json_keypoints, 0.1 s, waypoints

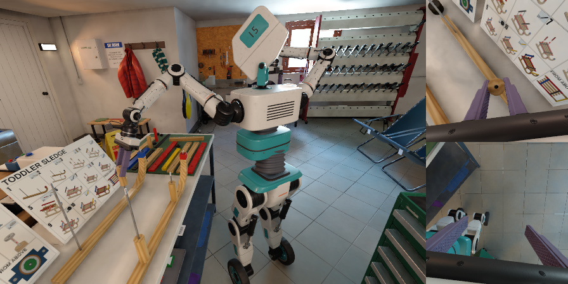R 320 -300 366, 0 0 -100, 0 -100 0, 128. L 136 721 155, -16 39 -91, 92 38 0, 31. Base. Camera -707 680 602, 82 -41 -40, -46 -89 -4
{"right": {"points": [319.7, -299.9, 486.2, 319.7, -225.8, 366.3, 319.7, -373.8, 366.1]}, "left": {"points": [154.6, 674.2, 263.5, 158.9, 731.0, 155.0, 112.2, 711.6, 154.7]}, "base": [0.0, 0.0, 0.000]}

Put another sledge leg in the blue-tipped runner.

{"right": {"points": [319.8, -299.6, 486.5, 319.7, -225.5, 366.6, 319.7, -373.5, 366.5]}, "left": {"points": [155.1, 672.3, 202.7, 145.1, 723.6, 94.2, 126.3, 716.0, 94.2]}}
